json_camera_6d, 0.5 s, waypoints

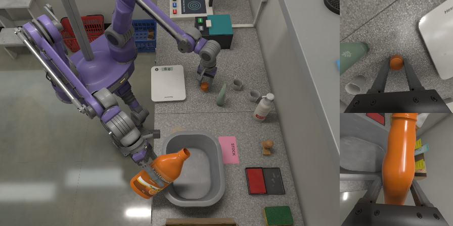R -27 223 879, 54 77 33, -12 46 -88, 60. L 171 -135 1229, 3 49 87, -91 -34 23, 38. Camera 1047, -3 -49 -87
{"right": {"position": [-0.027, 0.223, 0.879], "rotation": [0.830, -0.438, -0.345, -0.119, 0.464, -0.878], "gripper": 0.060}, "left": {"position": [0.171, -0.135, 1.229], "rotation": [-0.409, 0.801, -0.436, -0.912, -0.342, 0.226], "gripper": 0.038}}

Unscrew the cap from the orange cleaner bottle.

{"right": {"position": [-0.028, 0.226, 0.879], "rotation": [0.838, -0.426, -0.340, -0.122, 0.462, -0.878], "gripper": 0.054}, "left": {"position": [0.171, -0.131, 1.236], "rotation": [-0.413, 0.800, -0.435, -0.910, -0.345, 0.230], "gripper": 0.029}}
